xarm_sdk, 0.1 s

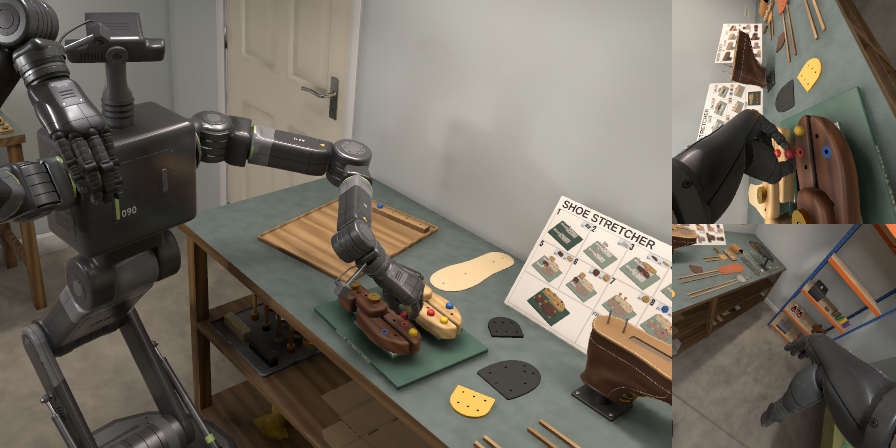R 423 -306 578, 0 0 -100, 100 0 0, 96, tips 15 -12 123, 21 106 124, 4 106 125, -13 107 122, -28 104 102. L 544 331 105, -11 43 -90, -97 -26 -1, 7, tips 15 -29 124, 16 -58 125, 6 -44 68, -10 -41 61, -21 -40 55. Base. Camera 1285 -775 1022, -58 67 -47, 73 68 6
right.set_servo_cartesian([422.6, -306.2, 577.9, -179.9, 0.1, 90.1])
right.set_gripper_position(850)
right.move_thumb(15.0, -12.0, 123.1)
right.move_index(21.1, 105.7, 124.2)
right.move_middle(4.0, 106.3, 125.3)
right.move_ring(-12.5, 106.7, 121.6)
right.move_little(-28.1, 104.4, 102.2)
left.set_servo_cartesian([543.7, 330.9, 104.6, -179.6, 26.1, -74.9])
left.set_gripper_position(64)
left.move_thumb(15.3, -28.7, 124.4)
left.move_index(16.1, -58.1, 125.1)
left.move_middle(6.3, -43.8, 67.8)
left.move_ring(-9.7, -40.8, 60.7)
left.move_little(-21.4, -39.8, 54.8)
base.move(0.0, 0.0, 0.0)

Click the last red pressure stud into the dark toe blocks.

right.set_servo_cartesian([422.8, -306.2, 577.9, -179.8, 0.0, 90.0])
left.set_servo_cartesian([544.4, 330.6, 103.4, -181.1, 25.6, -75.5])
left.set_gripper_position(0)
left.move_thumb(15.2, -33.1, 123.5)
left.move_index(15.8, -54.0, 124.8)
left.move_middle(6.3, -43.7, 67.6)
left.move_ring(-9.8, -41.0, 60.6)
left.move_little(-20.9, -40.0, 55.4)
base.move(0.1, 0.0, 0.0)
